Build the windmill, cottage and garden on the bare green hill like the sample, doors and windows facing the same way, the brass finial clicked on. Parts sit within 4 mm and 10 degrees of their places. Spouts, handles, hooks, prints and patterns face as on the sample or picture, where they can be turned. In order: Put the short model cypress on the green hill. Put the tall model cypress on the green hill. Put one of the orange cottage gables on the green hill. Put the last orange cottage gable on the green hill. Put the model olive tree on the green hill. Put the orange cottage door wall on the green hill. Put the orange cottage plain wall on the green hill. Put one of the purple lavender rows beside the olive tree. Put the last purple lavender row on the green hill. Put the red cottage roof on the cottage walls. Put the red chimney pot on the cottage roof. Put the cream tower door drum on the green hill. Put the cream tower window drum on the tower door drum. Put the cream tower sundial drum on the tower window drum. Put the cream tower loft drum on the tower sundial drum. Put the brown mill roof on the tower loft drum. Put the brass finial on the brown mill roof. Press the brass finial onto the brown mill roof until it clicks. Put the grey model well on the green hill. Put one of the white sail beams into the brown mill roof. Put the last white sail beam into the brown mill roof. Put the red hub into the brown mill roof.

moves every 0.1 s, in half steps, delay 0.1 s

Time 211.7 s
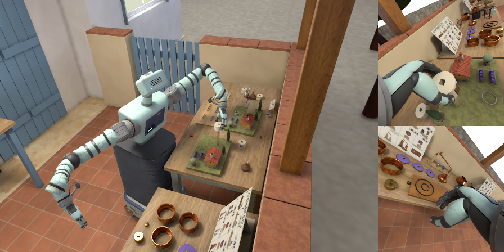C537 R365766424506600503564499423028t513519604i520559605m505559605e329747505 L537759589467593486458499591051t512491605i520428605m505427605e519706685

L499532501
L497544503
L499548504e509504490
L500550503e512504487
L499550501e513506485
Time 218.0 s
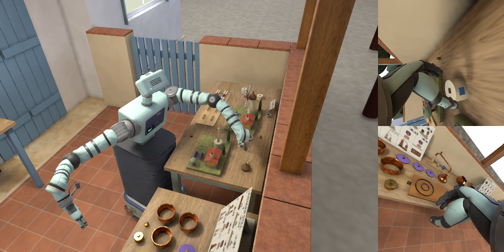C537 R365766424506600503564499423028t513519604i520559605m505559605e328747505 L581793586474584548412500452072t513503605i520419605m506419605e530724609

L499496501
hold
L496506507t500498500i500501500m500501500
L491520516t500492501i500504501m500504500
L489528522500498500500t500499500i500499500m500501500
L490526520t500494500i500503500m500503500
L491520516t500501499i500499499
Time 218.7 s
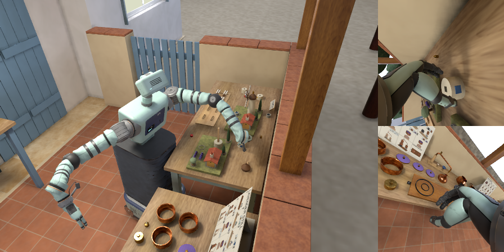C537 R365766424506600503564499423028t513519604i520559605m505559605e328747505 L579797589473584548413500451065t513498605i520421606m506421605e531725611

L491516513t500499500i500503500m500503500
L494510510t500496500m500504500
Lt500501500i500502500m500501500
Lt500495500i500502500m500502500
L500498503t500499500i500501500m500503500
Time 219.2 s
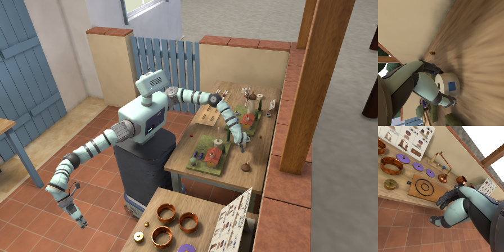C537 R365766424506600503564499423028t513519604i520559605m505559605e328747505 L578801591473584548413500451059t513495605i520424606m505425605e532726613

Lt500497500i500504500m500505500
Lt500497500m500505500
Li500504500m500505500
Lt500497500i500504500m500505500
Lt500502500i500504500m500500499
Li500504500m500499500
Lt500498500i500500499m500502500
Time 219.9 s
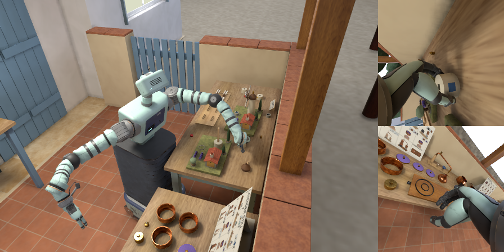C537 R365766424506600503564499423028t513519604i520559605m505559605e328747505 L578801591473584548413500451053t513495605i520430606m505430605e532726613

Lt500489499i499504499m500506499
Lt501481498i499507499m500510498
L499494501t501479498i499509500m500511498
L497486503t501479497i499511499m500513497
L499474504i499512499
L500464503
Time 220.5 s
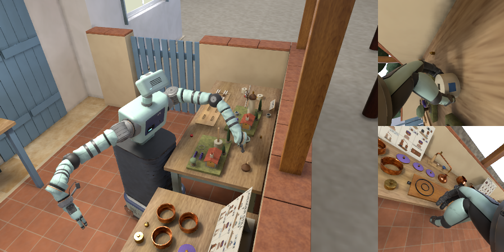C537 R365766424506600503564499423028t513519604i520559605m505559605e328747505 L578800591473584548413500451049t513492605i520431605m506431605e532725613

L500460503i499511499
L497474503
hold
L500496503
hold
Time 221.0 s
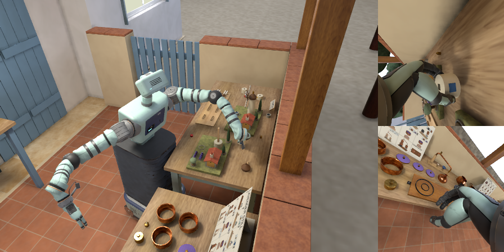C537 R365766424506600503564499423028t513519604i520559605m505559605e328747505 L578794591473584548413500451048t513493605i520432605m506432605e532720614

L499494501500502500500
L501474496500508500500
L505452491499518499500
L506440481497532500500
L504434474499544501500
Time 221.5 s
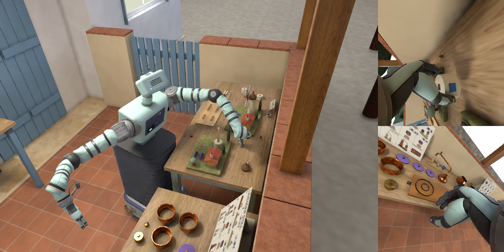C537 R365766423506600503564499423028t513519604i520559605m505559605e328747505 L579789590477584549410500457048t513493605i520432605m506432605e532717616

L497434470500548500500
L487434470500548500500
L473436476499548501500
L462438482497550500500
L453442490497550500500
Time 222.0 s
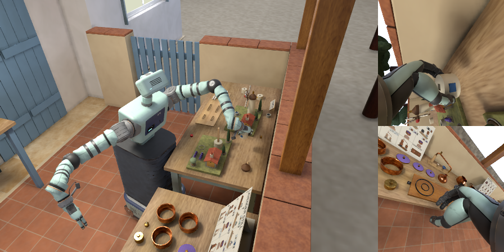C537 R365766423506600503564499423028t513519604i520559605m505559605e328747505 L577771582500584554400500502048t513493605i520432605m506432605e531704625

L445448496499548501500
L439454502499548501500
L438458506499548501500
L436462512500548503500t500478497i500510499m499511498
L432468517500548503500
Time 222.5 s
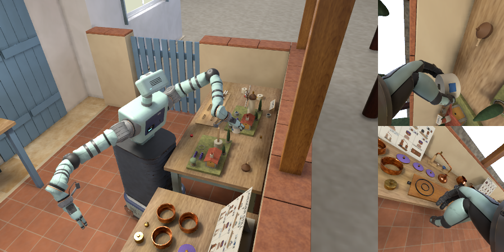C537 R365766424506600503564499423028t513519604i520559605m505559605e328747505 L562758580526585546412501548048t513493605i520432605m506432605e529694642

L430474521499548501500
L431480524499548501500
L432490525500546503500
L435502528500542503500
L449516524500528503500
